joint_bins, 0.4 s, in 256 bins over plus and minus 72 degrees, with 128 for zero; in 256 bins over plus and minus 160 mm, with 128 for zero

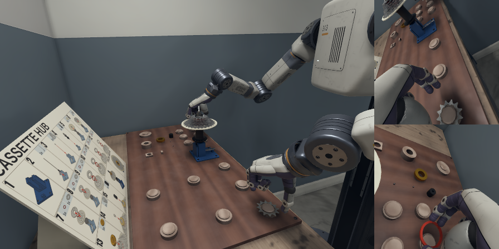R joints 32 28 -42 109 13 -88 52, 561 -152 911, 2 0 -100, 99 -14 2, 37, tips 15 19 124, 24 71 125, 6 71 125, -10 41 62, -21 40 56. L joints 46 88 -85 125 82 -22 -25, 354 288 878, 3 -3 -100, -58 81 -4, 70, tips 15 -4 125, 24 -89 125, 6 -89 126, -9 -40 66, -22 -39 59. Torso joints 755. Base. Camera 488 693 1210, 13 -93 -34, -99 -13 -5

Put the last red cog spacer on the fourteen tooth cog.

143 120 128 135 143 115 113 60 128 128 128 128 128 128 128 128 128 128 128 128 128 128 128 127 128 127 127 128 130 126 185 128 128 128 128 128 128 128 128 128 128 128 128 128 128 128 128 128 128 128
